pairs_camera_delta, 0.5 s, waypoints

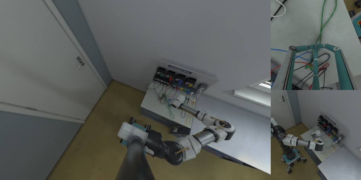R 439 190 1159, 1 35 94, -100 -2 1, 3, tips 0 -8 199, 7 4 199, -7 4 199. Base. Camera 1941, -1 -42 -91

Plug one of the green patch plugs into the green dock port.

position x=+1 y=+10 z=+39 rotation rx=-0.1 ry=-1.2 rz=-2.2 grip=+1 thumb thumb_x=+0 thumb_y=+0 thumb_z=+0 index index_x=+0 index_y=+0 index_z=+0 middle middle_x=+0 middle_y=+0 middle_z=+0 | base forward=+0 left=+0 turn_left=+0.0
